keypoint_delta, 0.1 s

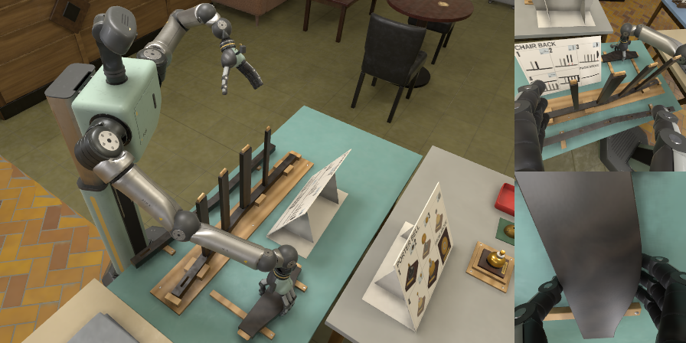R 98 1344 663, -12 98 -17, 81 0 -58, 85, tips 0 -52 146, 23 50 147, 0 51 147, -23 49 147. L -37 848 1279, 34 68 -66, -82 -13 -55, 126, tips 0 76 145, 23 -74 147, 0 -74 147, -23 -74 147. Base. Camera 1375, 2 71 70, 100 -3 0

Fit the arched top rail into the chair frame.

R500497500513500491489500508t500535494i500480498m500479499r500481499 L500500500500500500500500500 B500500500
